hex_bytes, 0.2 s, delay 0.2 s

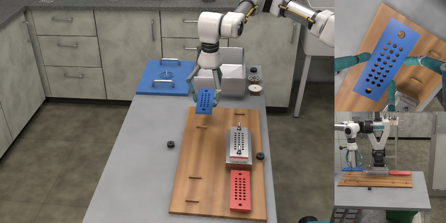R 119 774 1217, 0 100 0, 99 0 -15, 61, tips 0 -47 199, 27 18 198, -26 18 198. Camera 889, -2 56 83, 100 4 0

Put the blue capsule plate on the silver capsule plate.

8018077FE800800800BCC800800800800800800800800800
